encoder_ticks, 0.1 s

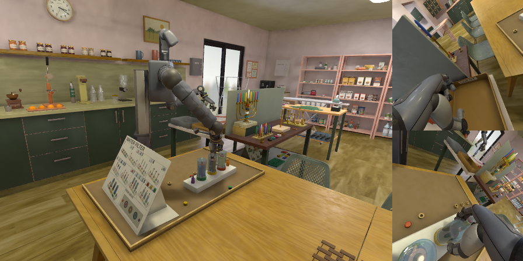R joints -24 91 -23 88 146 -47 -114, 316 -487 908, 0 0 -100, 30 95 0, 53, tips 14 12 125, 24 80 126, 6 80 126, -10 40 61, -22 39 55. L joints 4 32 12 117 51 -88 -21, 460 320 1018, 0 0 -100, -86 51 0, 28, tips 16 -17 107, 16 -77 108, 6 -44 74, -10 -40 66, -21 -39 59. Torso joints 838. Base. Camera 55 -1550 1361, 14 95 -27, 99 -14 3
1780,3079,1788,3044,3705,1509,747,53,14,12,125,24,80,126,6,80,126,-10,40,61,-22,39,55,2089,2410,2179,3376,2631,1048,1811,28,16,-17,107,16,-77,108,6,-44,74,-10,-40,66,-21,-39,59,838,0,0,2048

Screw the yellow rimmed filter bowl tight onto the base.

1781,3078,1789,3044,3704,1509,748,58,14,10,125,24,83,126,6,84,126,-10,40,63,-22,39,58,2090,2410,2179,3375,2631,1048,1811,28,16,-17,106,16,-76,107,6,-44,74,-10,-41,66,-21,-39,59,838,0,0,2048
